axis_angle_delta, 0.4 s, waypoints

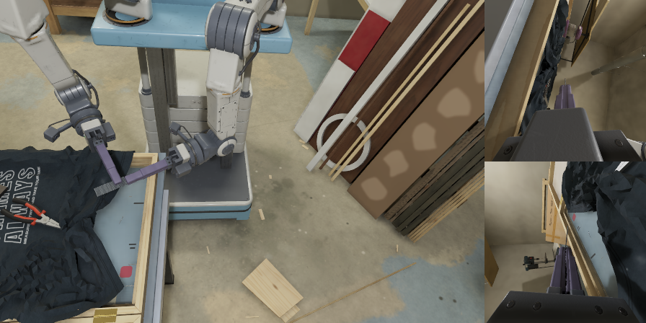R 729 -175 91, 82 47 -34, -30 -17 -94, 0. L 724 -145 87, 50 -87 0, 30 17 94, 0. Camera 1173 7 702, -63 13 -77, 9 99 10

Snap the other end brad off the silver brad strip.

right position: -0.1 0.1 0.0; rotation: -0.13 0.15 0.98 0.2; gripper: 0.0
left position: 0.0 0.0 0.0; rotation: 0.38 -0.58 -0.72 0.1; gripper: 1.5
